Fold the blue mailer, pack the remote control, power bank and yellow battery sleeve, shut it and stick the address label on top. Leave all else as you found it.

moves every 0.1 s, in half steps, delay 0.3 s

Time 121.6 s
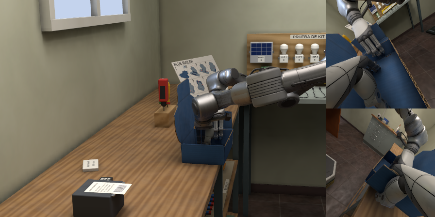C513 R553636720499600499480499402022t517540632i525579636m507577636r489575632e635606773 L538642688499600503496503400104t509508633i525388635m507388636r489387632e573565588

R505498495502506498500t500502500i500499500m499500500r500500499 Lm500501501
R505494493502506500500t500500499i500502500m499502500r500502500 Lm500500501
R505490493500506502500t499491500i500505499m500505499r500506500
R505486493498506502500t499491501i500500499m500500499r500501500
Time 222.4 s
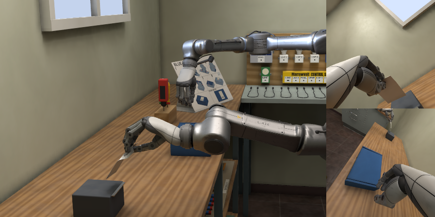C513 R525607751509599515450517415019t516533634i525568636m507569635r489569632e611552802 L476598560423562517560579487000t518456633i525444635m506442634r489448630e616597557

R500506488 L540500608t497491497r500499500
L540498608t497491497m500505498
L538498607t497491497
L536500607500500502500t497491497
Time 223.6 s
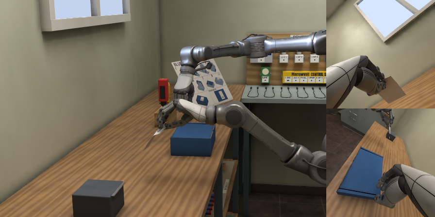C513 R523613741509599515450517415019t516533634i525568636m507569635r489569632e607554796 L498599624423562515560579487000t518456634i526444636m507442634r489447630e625635610

L538500605t496491497e506506520
L536502605500500500500t496491497e503502517
L536502605t496491497e497498514
L537500603t496491497e490496510
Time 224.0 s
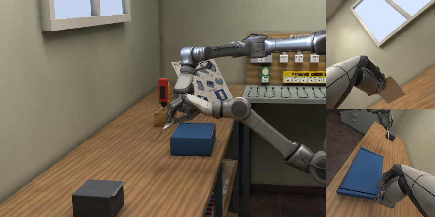C513 R523613741509599515450517415019t516533634i525568636m507569635r489569632e607554796 L505600645423562515560579488000t518456634i526444636m507443634r489447630e629638618

L537500603500500500500t496491497e482494507
L537500603t496491496e475490505
L537500603t496491496m499505497e465484503
L539502603t496491497e456480504
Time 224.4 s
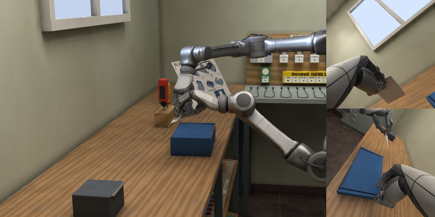C513 R523613742509599515450517415019t516533634i525568636m507569635r489569632e607554796 L512600667423562514561579488000t517456634i526444636m507443634r489447630e629638621

L537500603t496490497e447474508
L537500601t496490497e440468513
L537500603500500500500t496490497e435462520
L537500603t496490497e431456529
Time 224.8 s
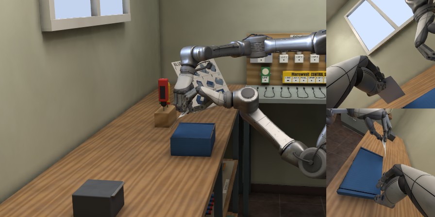C513 R523613742509599515450517415019t516533634i525568636m507569635r489569632e607554796 L519601686423562514561579489000t517456633i526445635m506443634r489447630e623635622

L534500594t496490497e434454534
L523498560t496490496e457468524
L510498522t496490496e482486511
L504498501t496490496
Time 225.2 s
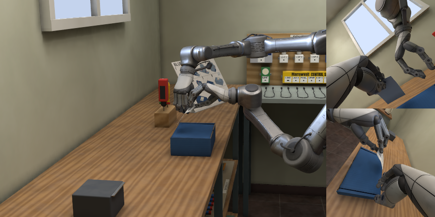C513 R523613742509599515450517415019t516533634i525568636m507569635r489569632e607554796 L527601710422561513560579489000t517456634i526444636m506443634r489447630e611628627

Lt496490497
Lt496490497
Lt496490497
L501500496t495490496
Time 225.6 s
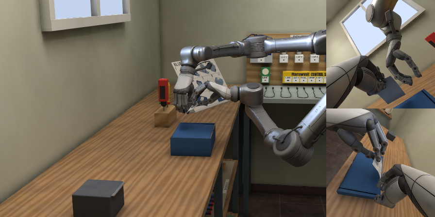C513 R523613742509599514450517415019t516533634i525568636m507569635r489569632e607554796 L530601718422562514561579489000t517456634i526444636m506443633r489447630e606624630

L499500494t495490496
Lt495490496
Lt495490496
Lt495490496
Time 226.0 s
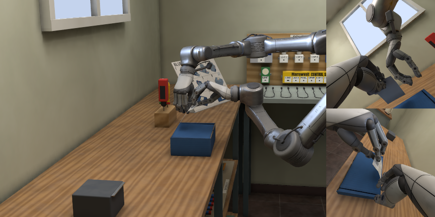C513 R523613742509599514450517415019t516533634i525568636m507569635r489569632e607554796 L530601718423562514561579488000t517456634i526444636m506443633r489447630e606625630

Lt495490496
L504506501t495490496
L505522503t495490496
L512534502t495490496m500504498
